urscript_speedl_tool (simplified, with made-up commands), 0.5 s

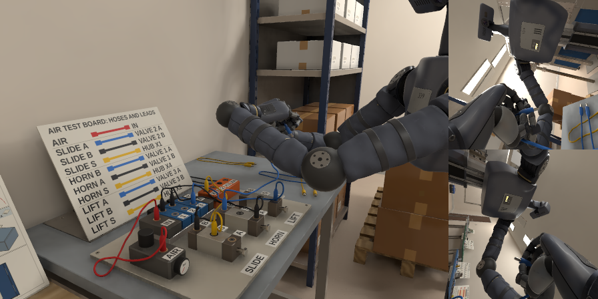R 197 200 984, -8 6 -100, 76 -64 -10, 2, tips 17 34 106, 19 57 107, 7 45 63, -10 43 56, -22 42 51. L 195 193 1004, 47 55 69, -82 57 10, 0, tips 17 -35 106, 18 -56 109, 7 -43 68, -10 -41 61, -21 -39 55. Base. Camera 1251, 0 25 97, 100 0 0

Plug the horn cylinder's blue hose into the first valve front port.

right: speedl(in_tool([0.000, 0.000, 0.000, 0.00, 0.00, 0.00]), a=5)
right: rq_move(218)
right: set_thumb([0.000, -0.012, 0.001])
right: set_index([-0.002, 0.020, 0.000])
right: set_middle([0.000, -0.001, 0.013])
right: set_ring([0.001, -0.005, 0.010])
right: set_little([0.000, -0.003, 0.006])
left: speedl(in_tool([0.000, 0.000, 0.000, 0.00, 0.00, 0.00]), a=5)
left: rq_move(255)
left: set_thumb([0.000, 0.000, 0.000])
left: set_index([0.001, 0.002, -0.001])
left: set_middle([0.000, -0.001, -0.008])
left: set_ring([-0.001, -0.003, -0.005])
left: set_little([-0.001, -0.003, -0.007])
set_base([0.000, 0.000, 0.000])
